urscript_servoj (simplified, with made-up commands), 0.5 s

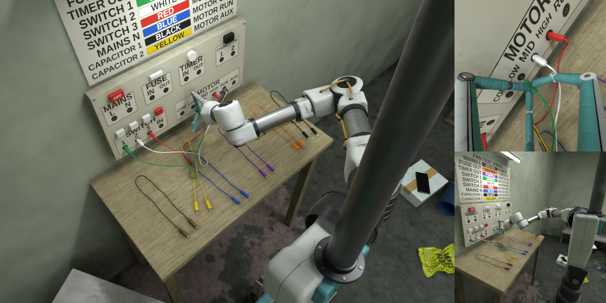R joints 84 52 -99 117 22 -71 -99, 728 -225 92, 76 -12 -64, -65 -8 -76, 6, tips 0 -5 164, 11 4 168, -11 4 167. Torso joints 286. Base. Camera -17 295 1036, 44 -41 -80, -66 -75 1
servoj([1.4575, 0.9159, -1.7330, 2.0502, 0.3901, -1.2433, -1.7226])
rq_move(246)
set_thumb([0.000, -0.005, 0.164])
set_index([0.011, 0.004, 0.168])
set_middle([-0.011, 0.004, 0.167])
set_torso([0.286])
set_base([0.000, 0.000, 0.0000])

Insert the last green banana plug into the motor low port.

servoj([1.4502, 0.9181, -1.7333, 2.0406, 0.3635, -1.2241, -1.7210])
rq_move(255)
set_thumb([0.000, -0.001, 0.162])
set_index([-0.002, -0.002, 0.161])
set_middle([0.001, -0.001, 0.161])
